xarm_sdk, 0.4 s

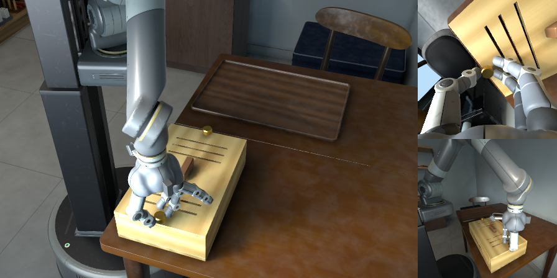R 233 -529 122, 2 2 -100, 81 59 3, 23, tips 0 -24 176, 30 20 178, 0 22 179, -30 113 166. Base. Camera 357 -1231 936, -1 77 -64, 100 2 1
arm.set_servo_cartesian([233.3, -529.2, 121.9, 178.5, -0.2, 126.0])
arm.set_gripper_position(129)
arm.move_thumb(0.0, -24.2, 176.1)
arm.move_index(30.3, 19.6, 177.7)
arm.move_middle(0.0, 22.1, 178.7)
arm.move_ring(-30.3, 113.5, 165.8)
base.move(0.0, 0.0, 0.0)

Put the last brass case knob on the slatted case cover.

arm.set_servo_cartesian([231.5, -528.8, 121.7, 178.4, -0.2, 74.3])
arm.set_gripper_position(44)
arm.move_thumb(0.0, -21.7, 175.1)
arm.move_index(30.3, 19.5, 177.0)
arm.move_middle(0.0, 17.6, 177.1)
arm.move_ring(-30.3, 111.5, 166.8)
base.move(-0.1, 0.0, 0.0)
